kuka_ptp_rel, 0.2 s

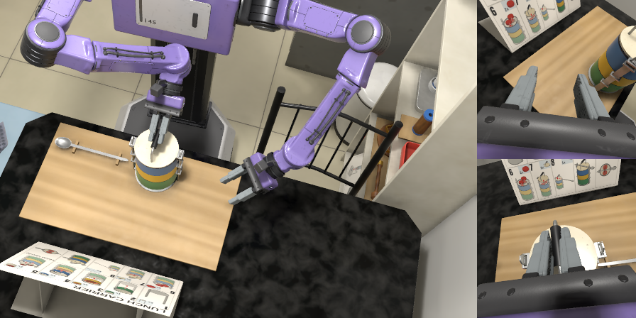R joints 101 8 71 125 0 123 82, 416 27 985, 81 -5 -59, -6 -100 -1, 15. L joints 147 58 2 114 27 -28 73, 507 249 958, 43 -70 -58, -85 -53 0, 53. Torso joints 766. Base. Camera 1149 201 2426, -45 3 -89, -18 98 12

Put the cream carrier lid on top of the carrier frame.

R: PTP_REL {A1 0.05, A2 -0.14, A3 -0.09, A4 -0.07, A5 0.03, A6 0.08, A7 -0.08}
R: GRIP(32.0)
L: PTP_REL {A1 0.09, A2 0.01, A3 -0.07, A4 0.05, A5 -0.01, A6 0.01, A7 -0.01}
